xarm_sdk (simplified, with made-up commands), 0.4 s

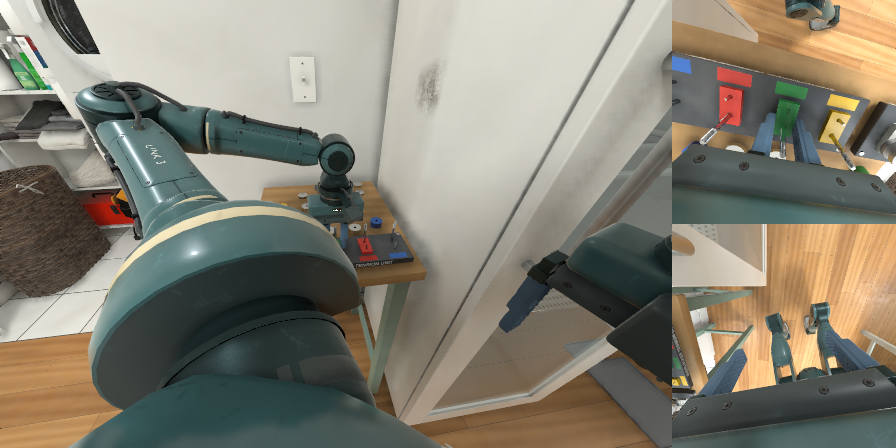R 283 56 167, 0 0 -100, 0 -100 0, 110. L 235 439 34, 0 0 -100, -96 30 0, 25. Base. Head 65 36. Camera 67 79 379, 34 73 -59, 90 -43 0
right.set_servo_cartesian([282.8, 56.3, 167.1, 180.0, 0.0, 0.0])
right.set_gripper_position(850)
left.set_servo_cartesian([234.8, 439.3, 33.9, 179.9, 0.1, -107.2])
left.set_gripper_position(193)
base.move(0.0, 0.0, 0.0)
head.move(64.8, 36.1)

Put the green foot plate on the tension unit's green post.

left.set_servo_cartesian([234.8, 439.4, 30.9, 179.9, 0.2, -107.2])
left.set_gripper_position(136)
base.move(-0.2, 0.1, 0.0)
head.move(64.7, 36.1)
